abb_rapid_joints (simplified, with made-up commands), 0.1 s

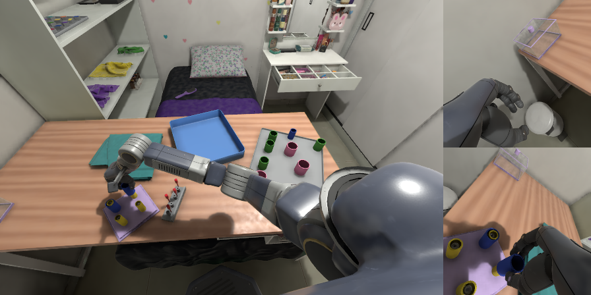R joints -8 51 -47 64 39 -65 -5, 536 141 97, -1 0 -100, 58 82 -1, 25, tips 16 26 124, 24 66 125, 7 65 125, -10 43 56, -22 41 51. L joints 85 26 -44 118 10 -100 19, 342 495 166, 0 0 -100, -61 -80 0, 29, tips 14 -25 124, 24 -69 125, 6 -69 125, -10 -40 66, -21 -39 60. Torso joints 656. Base. Head -26 49. Camera 104 -33 665, 59 -29 -75, -44 -90 0
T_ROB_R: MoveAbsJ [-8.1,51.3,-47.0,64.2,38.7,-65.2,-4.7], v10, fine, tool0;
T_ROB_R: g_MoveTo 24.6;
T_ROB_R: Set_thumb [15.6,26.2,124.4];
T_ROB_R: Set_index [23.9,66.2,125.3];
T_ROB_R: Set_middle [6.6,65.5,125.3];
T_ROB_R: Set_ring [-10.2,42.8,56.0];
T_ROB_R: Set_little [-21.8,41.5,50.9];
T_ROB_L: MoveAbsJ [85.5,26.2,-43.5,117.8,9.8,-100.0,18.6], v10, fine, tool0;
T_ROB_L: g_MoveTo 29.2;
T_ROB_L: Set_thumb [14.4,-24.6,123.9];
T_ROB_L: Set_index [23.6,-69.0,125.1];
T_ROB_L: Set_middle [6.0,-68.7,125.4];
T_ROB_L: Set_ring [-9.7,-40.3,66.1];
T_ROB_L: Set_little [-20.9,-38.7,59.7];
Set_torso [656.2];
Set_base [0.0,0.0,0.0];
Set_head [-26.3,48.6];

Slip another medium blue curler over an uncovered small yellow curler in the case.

T_ROB_R: MoveAbsJ [-8.4,49.0,-47.0,61.7,38.5,-61.3,-6.4], v200, fine, tool0;
T_ROB_R: g_MoveTo 9.1;
T_ROB_R: Set_thumb [16.7,34.8,122.4];
T_ROB_R: Set_index [23.0,60.5,123.8];
T_ROB_R: Set_middle [6.5,62.6,124.4];
T_ROB_R: Set_ring [-10.6,42.4,56.3];
T_ROB_R: Set_little [-21.5,41.5,51.0];
T_ROB_L: g_MoveTo 29.1;
T_ROB_L: Set_thumb [14.4,-24.8,123.9];
T_ROB_L: Set_middle [6.0,-68.8,125.4];
T_ROB_L: Set_ring [-9.7,-40.3,65.8];
T_ROB_L: Set_little [-20.7,-38.6,59.6];
Set_base [0.0,0.1,0.0];
